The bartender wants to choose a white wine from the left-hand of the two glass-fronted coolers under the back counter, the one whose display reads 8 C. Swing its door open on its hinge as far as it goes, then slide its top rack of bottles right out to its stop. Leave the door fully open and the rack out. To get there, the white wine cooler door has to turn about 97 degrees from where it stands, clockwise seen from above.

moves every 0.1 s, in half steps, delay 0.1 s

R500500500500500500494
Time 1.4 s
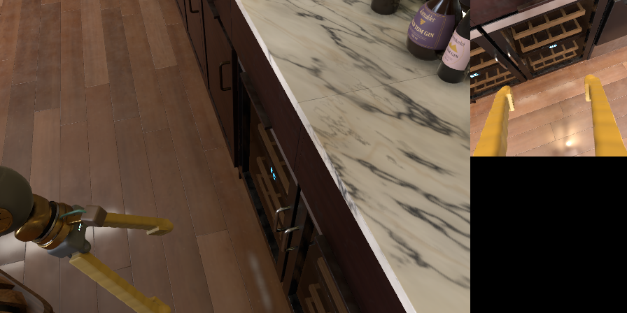C550 R465678334556582508506505400140

R506506510507508502500
R512516525516520502486
R520526540525530503500
R523534549532538505478
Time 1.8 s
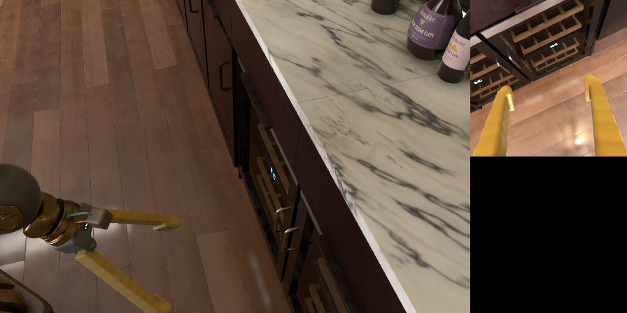C550 R468681339556582509493516402135

R524536551534540506500
R526536552533540507482
R528534551532540505500
R526536550534540504491
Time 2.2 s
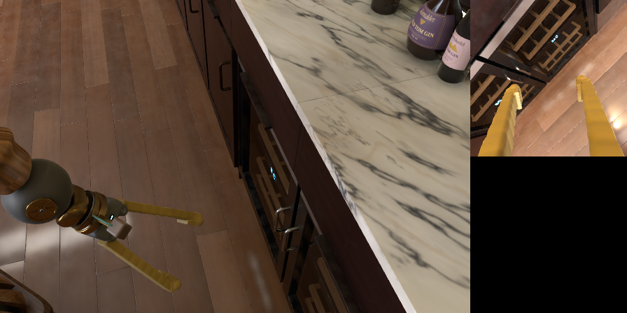C550 R474689351555582512462538416109

R526536550534540506500
R528538551533540507488
R528538551533542507500
R527538547533542507488
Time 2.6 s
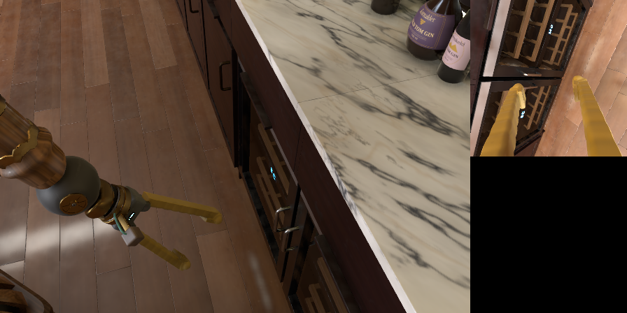C550 R480698362556582515436554445093

R527536547533540507500
R529536549533540507488
R529538547533542507500
R529538549532542505488
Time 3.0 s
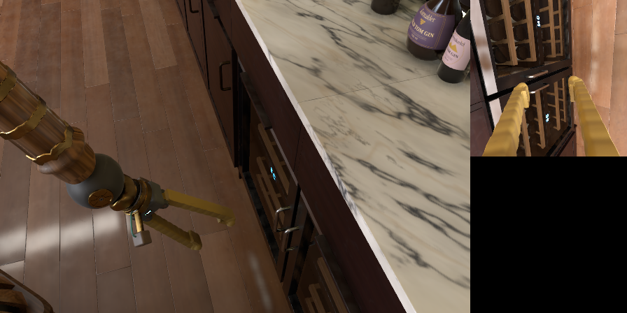C550 R486706373556581517421559482077

R531540546532540505500
R530540544533540507487
R532538543533540507500
R532540543533542507488
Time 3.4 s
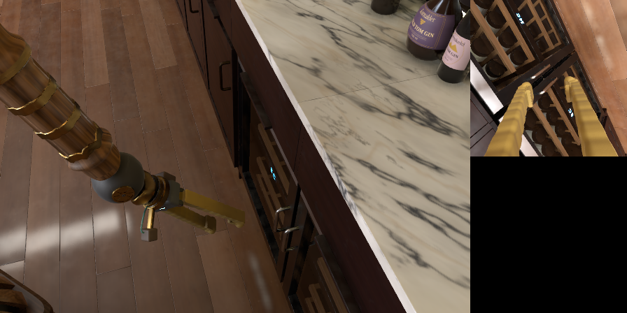C550 R493715383558580518419554522060

R532540543533542507500
R531540542533540507488
R533540541532540505500
R532542539532542505493
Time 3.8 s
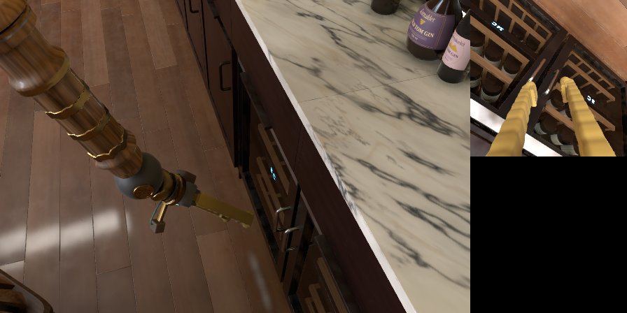C550 R500725392559578519429540559044

R533542536534542504500
R535542536534540504500
R535542536534540504500
R534542532532540505500
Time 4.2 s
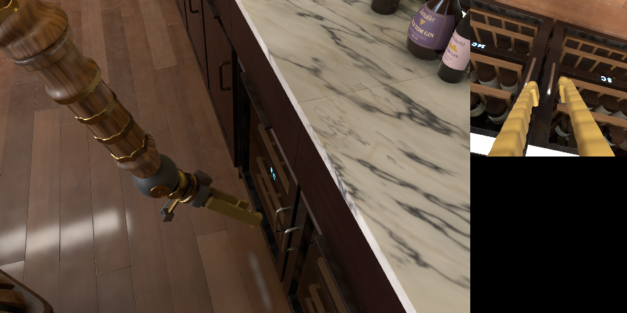C550 R508734400562576519452518586041

R532538526529536504500
R528532522525530503500
R518520514516520502500
R507508506
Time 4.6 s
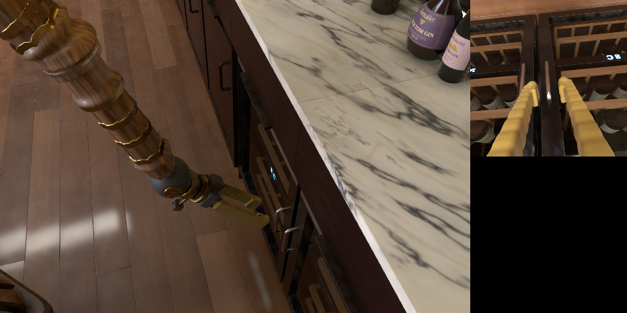C550 R514742405564575518473501596041

R501498502502500499500
R500498500
hold
hold
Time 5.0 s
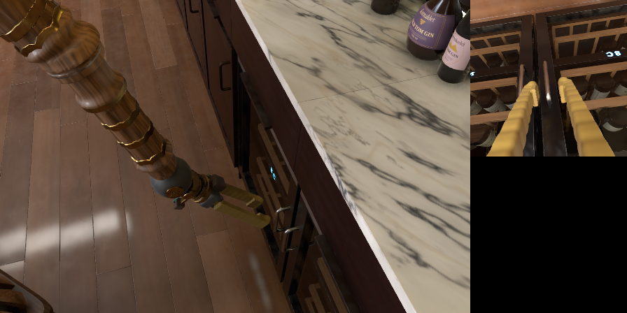C550 R514742405564575518473500596041

R508508499
R523522500
R533534502
R538540505
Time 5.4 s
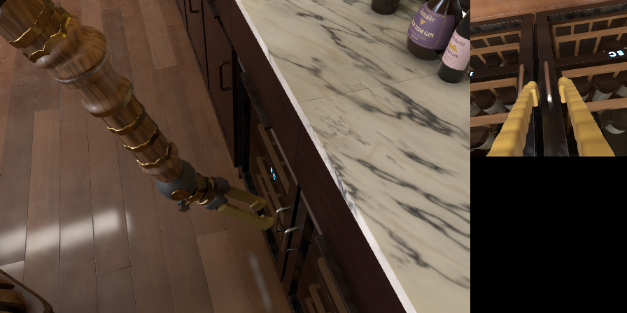C550 R519746405564575518473500596041

R539540506
R535538508499500498487
R528530506
R521526505
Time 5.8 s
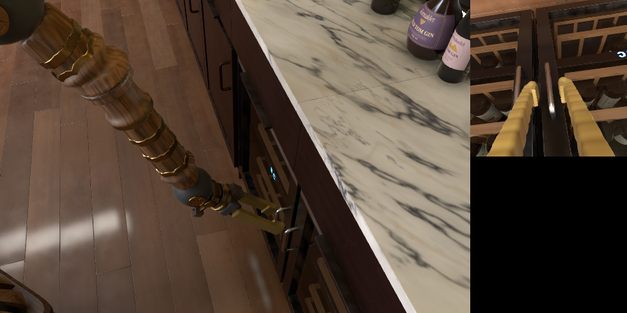C550 R526754407564575518473500596041

R514514503
R505506502
hold
R498500501500500500469
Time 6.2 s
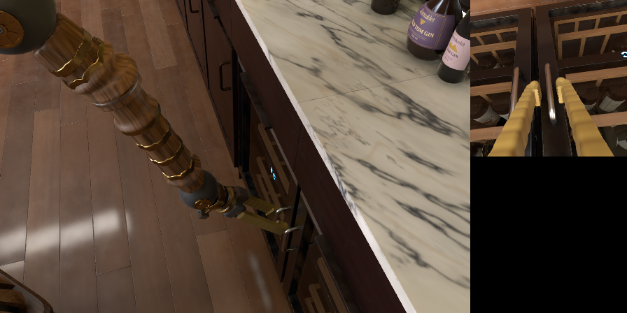C550 R528757407564574518473500596028

hold
hold
hold
hold
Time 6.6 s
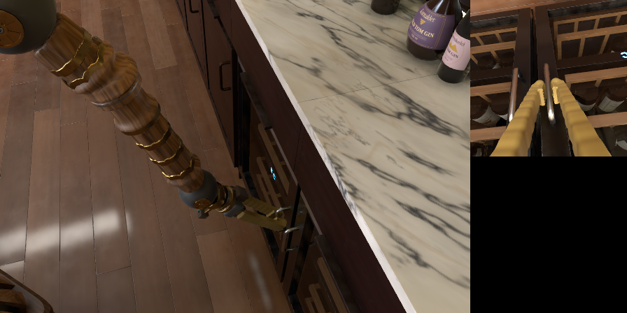C550 R528757408564574518473500596010

hold
hold
hold
hold
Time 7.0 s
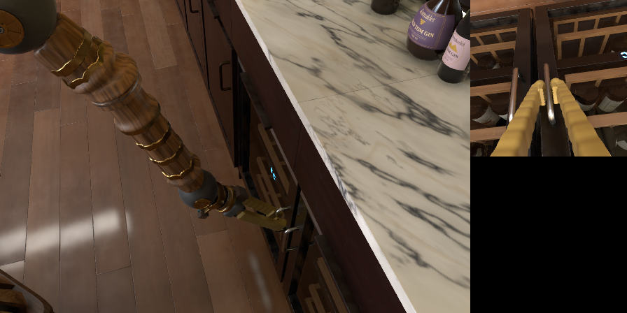C550 R528757408564574518473500596010

hold
R483498494500504500500
R460498490500510500500
R426498486501516502500
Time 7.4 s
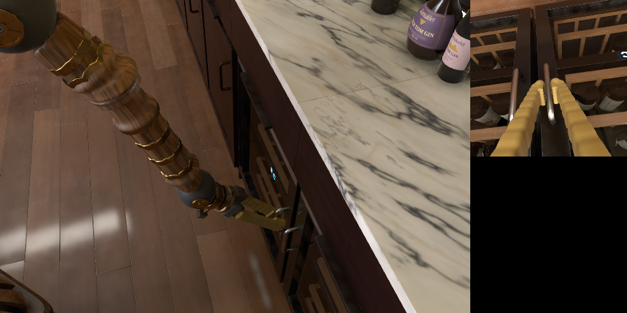C550 R526757407566573516476501597010

R400498485501518504500
R398498490501518504500
R397498495501520502500
R395498500501522502500
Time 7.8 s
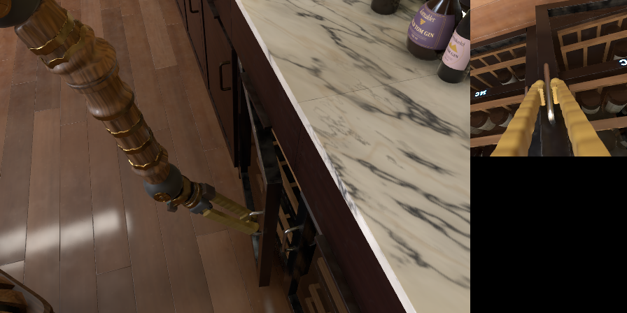C550 R503757405567574504492501600010

R394498504503522501500
R394498509503520503500
R395498512503520503500
R396498519503522501500
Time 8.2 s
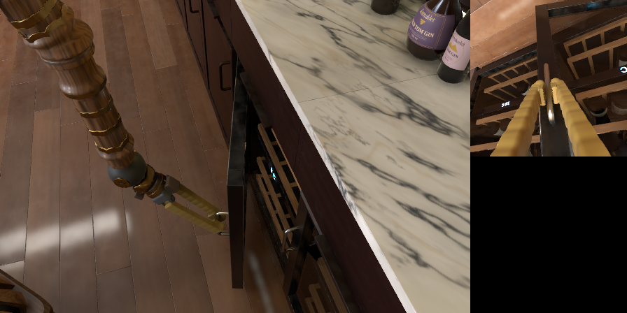C550 R479757406567574493510501599010

R395498523502522499500
R398498529503520501500
R399498533503520501500
R401498538503520501500
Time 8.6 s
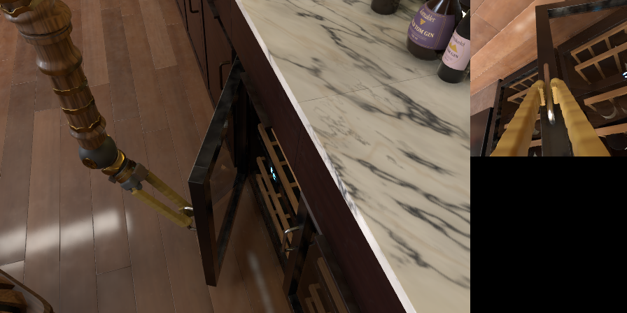C550 R456757412564574481528501596010

R403498542502520499500
R408498544502520499500
R415498546502518499500
R430498540503514501500
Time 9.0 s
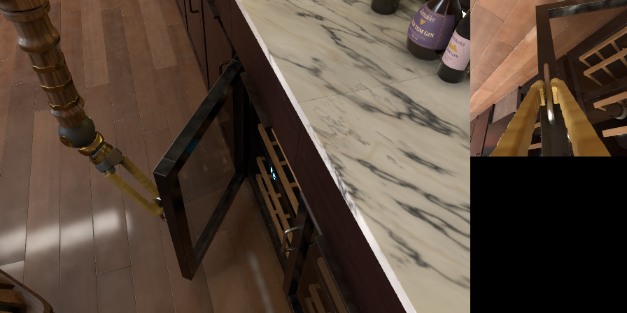C550 R435757421560574469544501590010

R450498532503510501500
R475498518502504499500
R492498507502500499500
hold
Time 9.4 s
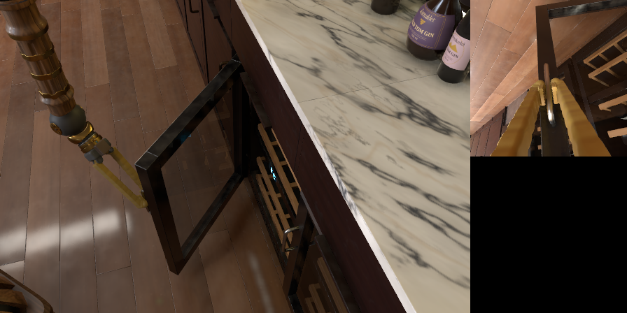C550 R428757425558574467549501587009

hold
R503498501502500499525
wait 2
R501498502
hold
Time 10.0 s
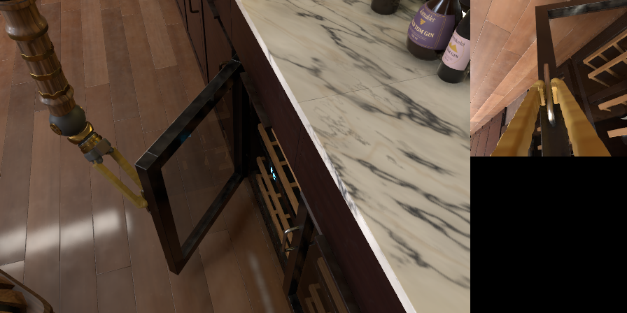C550 R428756425558574467549500587013

hold
hold
hold
hold
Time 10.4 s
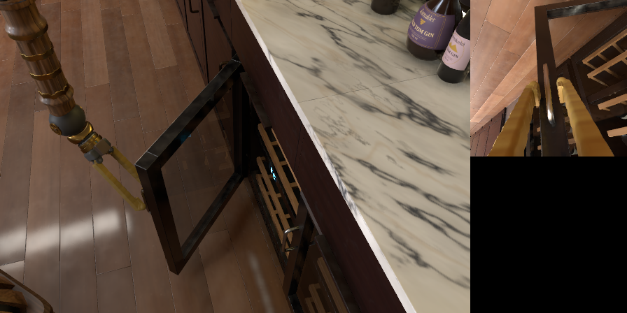C550 R428756425558574467549500587035

hold
R494488502
R482468509
R470446518
R464428524502498499500
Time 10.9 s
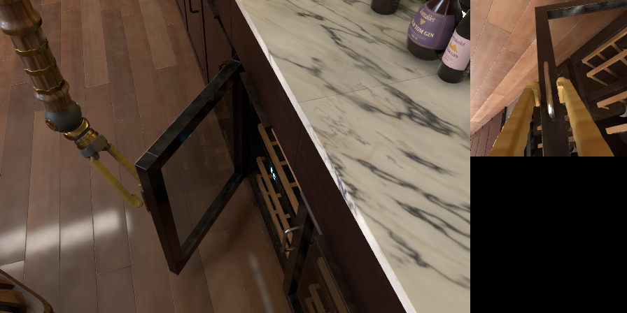C550 R425750427559574467549500587035

R467416526506498498500
R478406526511496496500
R491402527518494495500
R504400526524492495500
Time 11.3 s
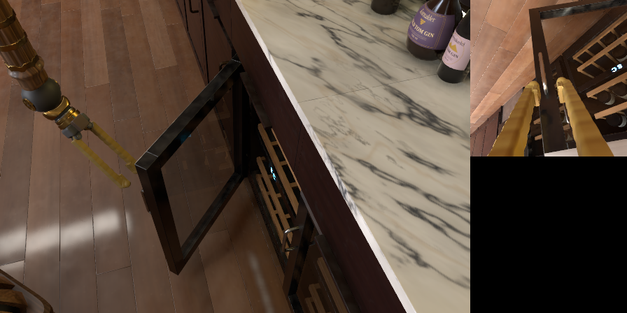C550 R420730433562575476546490588035

R512400525526490496500
R513400527529490497500
R515400527530490499500
R516398524529490502500
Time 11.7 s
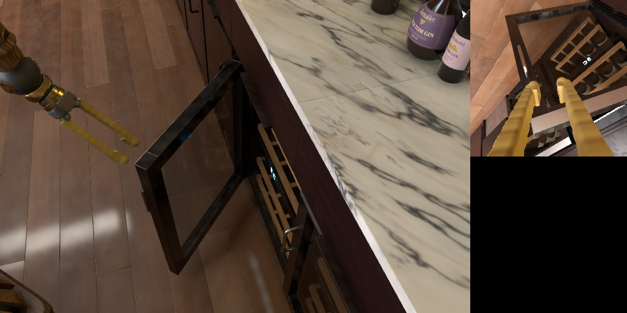C550 R422707439564577497539471587035

R525402520527490504500
R544410513526490507500
R565426501522492507500
R580448486518494508500
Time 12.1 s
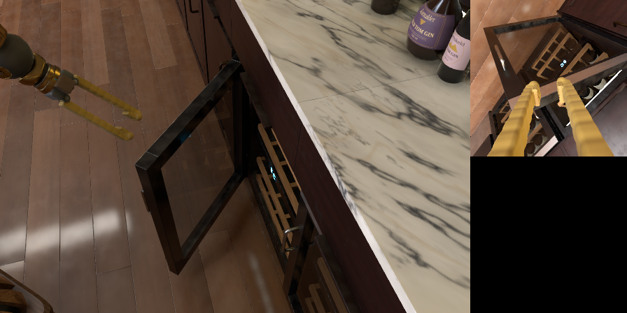C550 R432688442560578516535456583035

R591470475514496508500
R597488469508498505500
R598500466503498503500
R597512467503498503500
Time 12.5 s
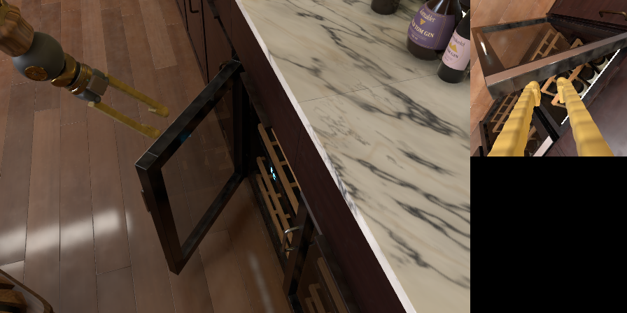C550 R453684435555580523536452580035

R588528472502500506500
R576552481500500506500
R559572492500500504500
R537584501498500505500
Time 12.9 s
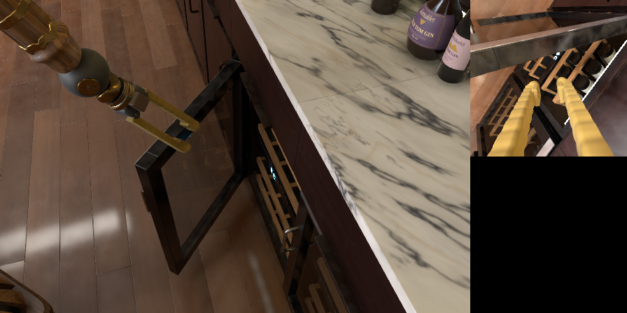C550 R470695431550583524538454580035

R516586509498498505500
R498580516498498505500
R474558523498498505500
R455528528500496504500
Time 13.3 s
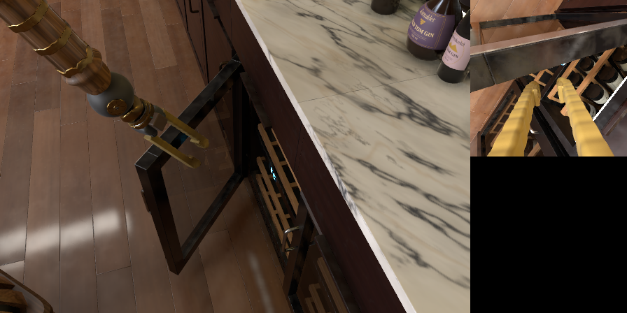C550 R470712434546586523539457582035

R447506529500496504500
R447500525
R445498525501500504500
R442498527502502506500
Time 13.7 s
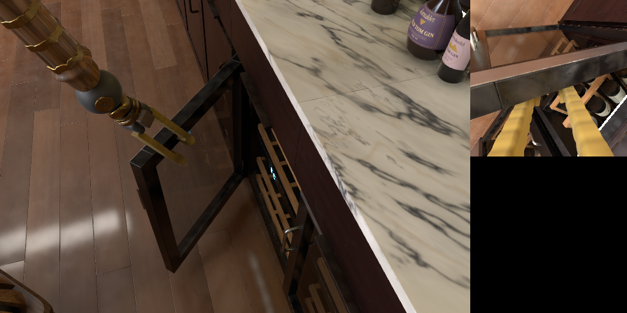C550 R458713440543587524538458582035

R439500530503502507500
R431500537505500507500
R429500543505500507500
R427498550505502507500
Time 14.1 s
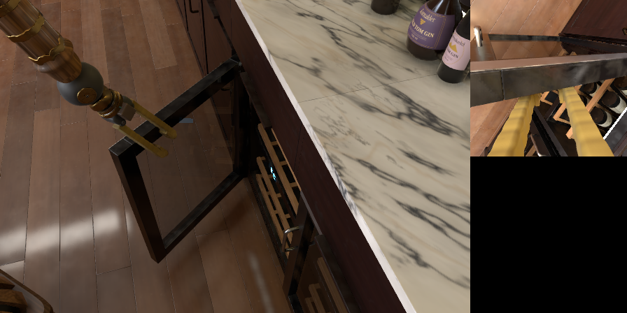C550 R443713448540588526541458581035

R428500551505502507500
R429500555505500507500
R431500559505500509500
R432500563505500509500
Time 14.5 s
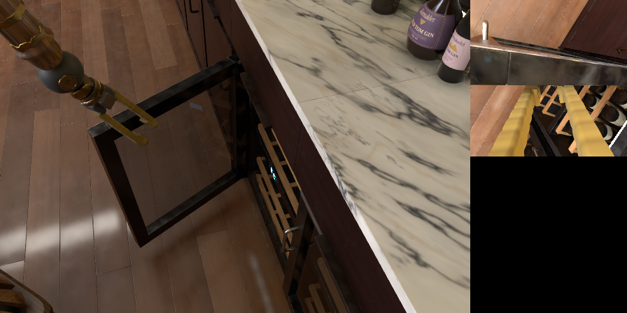C550 R428713460536589528545457578035

R437498565505500507500
R440498568507500506500
R445500568507500506500
R449500569507500506500
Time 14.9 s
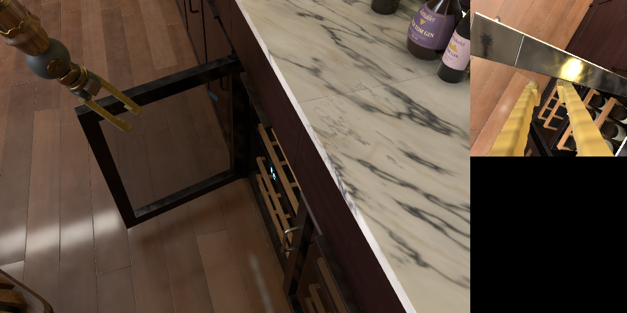C550 R414713475533589531547456577035

R453500567508500503500
R459500565508500503500
R462498564506500504500
R468498562506502504500
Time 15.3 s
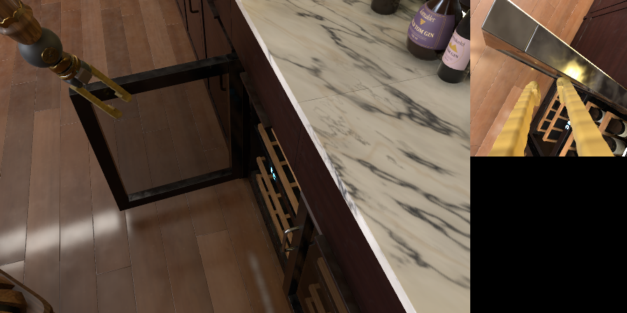C550 R405713489531589534549454574035

R472500556508502503500
R477500552
R482498548505500502500
R482498543505500502500
